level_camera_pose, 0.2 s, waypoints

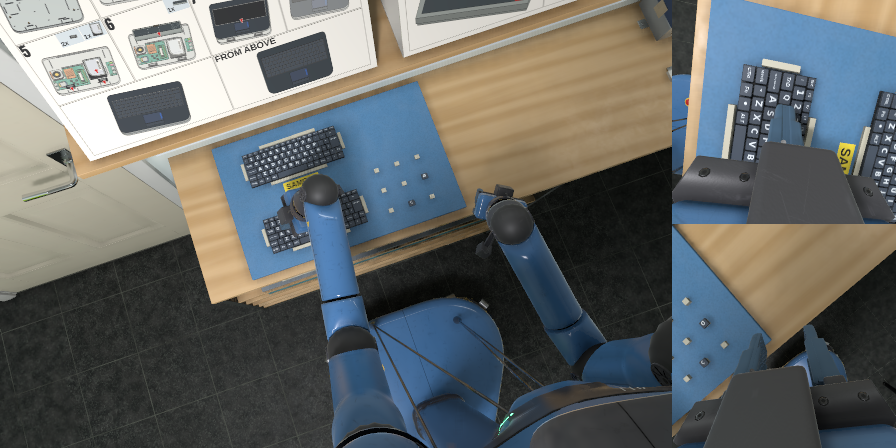R 322 1228 273, 8 90 42, 98 0 -21, 45. L -139 1308 231, -38 92 -12, -33 -1 94, 0. Base. Camera 1342, -2 98 17, 100 2 0
R581807318508590542598500479045 L465827308462592488467499594000 B500500500

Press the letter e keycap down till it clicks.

R580807319509590542598500479045 L465828308462592487467500594000
